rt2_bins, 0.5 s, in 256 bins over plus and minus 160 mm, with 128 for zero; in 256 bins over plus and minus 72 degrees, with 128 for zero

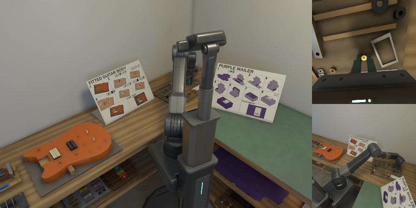R 604 -412 881, 0 0 -100, 25 -97 0, 14. Base. Camera -783 451 1869, 75 -31 -59, -40 -91 -4

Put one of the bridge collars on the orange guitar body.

0 128 129 161 128 128 128 254 128 128 128
